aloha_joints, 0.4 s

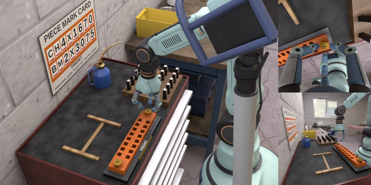R joints 6 -8 128 1 52 135, 307 -32 90, 0 0 -100, -78 -63 0, 33, tips 0 -25 146, 22 12 147, -21 12 146. Torso joints 266. Base. Camera -55 838 933, 32 -70 -64, -92 -40 -2
[0.101, -0.137, 2.228, 0.014, 0.903, 2.350, 0.23, 0.000, -0.025, 0.146, 0.022, 0.012, 0.147, -0.021, 0.012, 0.146, 0.266, 0.000, 0.000, 0.000]

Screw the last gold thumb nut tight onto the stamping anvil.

[0.149, -0.114, 2.164, 0.023, 0.945, 2.153, 0.17, 0.000, -0.021, 0.146, 0.017, 0.010, 0.147, -0.017, 0.009, 0.146, 0.266, 0.000, 0.000, 0.000]
